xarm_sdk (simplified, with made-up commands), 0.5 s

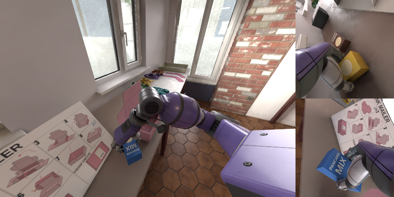R 408 -127 954, 18 -17 -97, 17 98 -14, 52, tips 15 14 124, 24 81 125, 6 81 125, -10 43 56. L 596 431 825, 27 29 -92, -49 86 13, 55, tips 15 -12 124, 23 -82 125, 7 -82 125, -10 -40 66. Base. Head -34 32. Camera 164 -51 1325, 70 -48 -52, -56 -83 0
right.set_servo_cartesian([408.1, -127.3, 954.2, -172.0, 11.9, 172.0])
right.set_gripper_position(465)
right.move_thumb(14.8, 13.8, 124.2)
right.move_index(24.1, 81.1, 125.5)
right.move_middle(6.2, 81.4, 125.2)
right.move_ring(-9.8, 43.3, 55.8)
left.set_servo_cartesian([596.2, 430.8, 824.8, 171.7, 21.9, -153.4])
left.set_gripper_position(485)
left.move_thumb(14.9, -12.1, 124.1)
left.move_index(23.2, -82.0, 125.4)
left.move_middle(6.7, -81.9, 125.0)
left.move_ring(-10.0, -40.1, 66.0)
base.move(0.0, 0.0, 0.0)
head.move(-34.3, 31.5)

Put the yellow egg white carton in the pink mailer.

right.set_servo_cartesian([408.0, -127.2, 955.0, -172.0, 12.0, 172.0])
right.set_gripper_position(336)
right.move_thumb(14.7, 25.6, 122.6)
right.move_index(23.7, 75.2, 125.3)
right.move_middle(6.0, 75.6, 124.1)
right.move_ring(-9.8, 42.9, 55.8)
left.set_servo_cartesian([596.1, 430.9, 825.0, 171.8, 21.9, -153.4])
left.set_gripper_position(293)
left.move_thumb(15.9, -24.4, 123.2)
left.move_index(23.2, -74.8, 124.4)
left.move_middle(6.4, -74.8, 124.2)
left.move_ring(-10.0, -40.1, 63.0)
base.move(-0.2, 0.1, 0.0)
